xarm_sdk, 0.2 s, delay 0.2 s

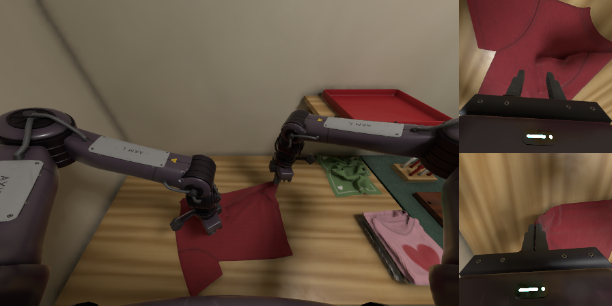R 506 -197 104, 0 0 -100, -100 0 0, 2. L 338 70 82, 0 0 -100, 86 51 0, 40. Base. Head 0 45. Camera 137 0 644, 70 0 -71, 0 -100 0
right.set_servo_cartesian([506.4, -197.0, 104.2, -179.7, 0.1, -90.1])
right.set_gripper_position(16)
left.set_servo_cartesian([337.7, 70.1, 81.7, 179.9, -0.1, 120.9])
left.set_gripper_position(312)
base.move(0.0, 0.0, 0.0)
head.move(0.1, 45.1)

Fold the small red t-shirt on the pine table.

right.set_servo_cartesian([499.9, -198.7, 114.2, -179.9, 0.1, -90.2])
right.set_gripper_position(0)
left.set_servo_cartesian([338.0, 69.7, 81.6, 179.8, 0.0, 120.9])
